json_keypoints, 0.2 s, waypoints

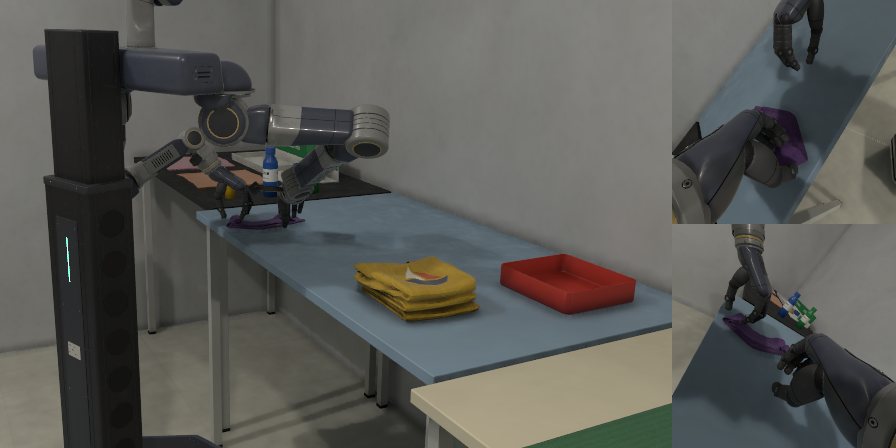R 448 -37 55, 28 32 -91, 60 67 42, 20, tips 15 30 125, 21 64 125, 4 65 125, -13 65 122, -28 67 109. L 439 154 38, 1 -1 -100, -65 76 -1, 36, tips 15 -21 124, 21 -72 126, 4 -72 125, -12 -73 121, -28 -74 109. Base. Camera -1016 -1417 564, 75 61 -25, 64 -77 2
{"right": {"points": [414.6, -74.7, 163.4, 436.3, -50.2, 46.3, 460.4, -23.2, 63.2], "thumb": [15.2, 29.7, 124.5], "index": [21.0, 64.5, 125.2], "middle": [4.1, 64.7, 125.5], "ring": [-12.8, 64.9, 121.9], "little": [-27.6, 66.8, 109.3]}, "left": {"points": [438.8, 155.9, 157.9, 421.5, 175.5, 37.5, 457.4, 133.2, 38.2], "thumb": [15.0, -21.3, 124.4], "index": [20.9, -71.7, 125.6], "middle": [4.2, -72.0, 125.5], "ring": [-12.4, -72.7, 121.3], "little": [-27.5, -74.4, 108.9]}, "base": [0.0, 0.0, 0.000]}

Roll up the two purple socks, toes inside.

{"right": {"points": [414.7, -74.8, 163.3, 436.2, -50.5, 46.1, 460.6, -23.2, 63.2], "thumb": [15.4, 29.7, 124.6], "index": [21.2, 64.7, 125.7], "middle": [4.1, 64.9, 125.5], "ring": [-12.7, 65.0, 121.1], "little": [-27.8, 66.4, 109.5]}, "left": {"points": [434.0, 161.8, 158.3, 418.3, 180.0, 37.5, 454.4, 137.5, 39.3], "thumb": [15.0, -21.6, 124.1], "middle": [4.0, -72.1, 125.2], "ring": [-12.4, -72.8, 121.3], "little": [-27.3, -74.7, 109.0]}, "base": [0.2, 0.1, 0.000]}
